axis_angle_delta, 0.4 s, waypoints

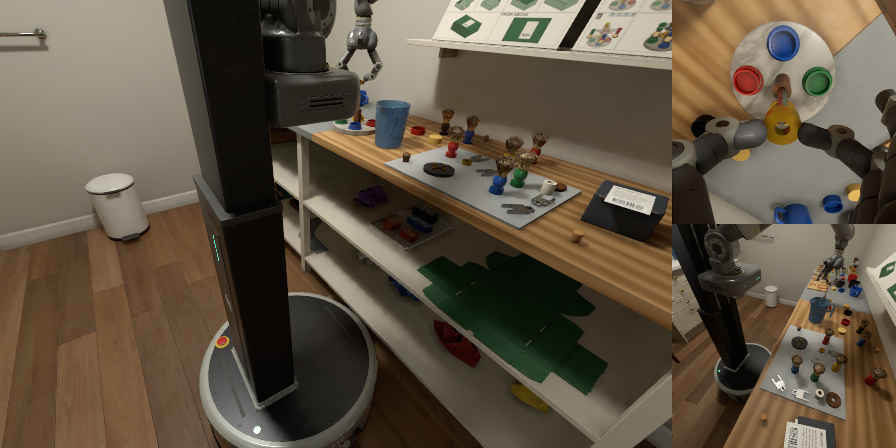R 551 438 1039, 0 0 -100, -71 70 0, 27, tips 0 -27 159, 30 94 176, 0 22 161, -30 106 172. Base. Camera -251 -608 1226, 47 69 -55, 84 -55 3

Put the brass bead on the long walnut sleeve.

position: 0.0 0.0 -2.9; rotation: -0.76 0.65 0.03 0.1; gripper: 1.2; thumb: 0.0 0.7 -0.3; index: 0.0 0.1 0.0; middle: 0.0 -1.1 -0.5; ring: 0.0 0.2 -0.1
base: 0.0 0.0 0.0
